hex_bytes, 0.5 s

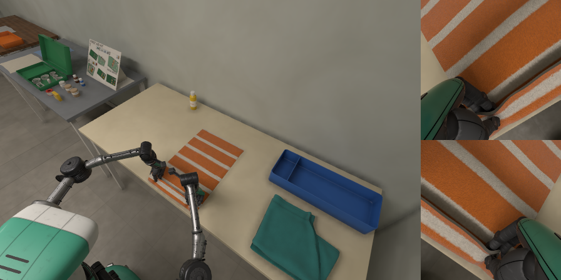R -94 928 437, -29 86 -42, 48 51 71, 0, tips 15 51 119, 23 57 126, 4 56 125, -13 49 122, -28 51 109. L -274 928 565, -30 86 -42, -50 -52 -69, 0, tips 18 -48 121, 22 -58 127, 5 -53 123, -13 -50 122, -28 -52 109. Base. Camera 1761, 1 74 68, 100 -1 0

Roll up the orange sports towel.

7F783480D9E9805800FFF8008008008008008008008008008008008008008008008007B981863B8007FEFF5800800800800800800800800800800800800800800800800800800
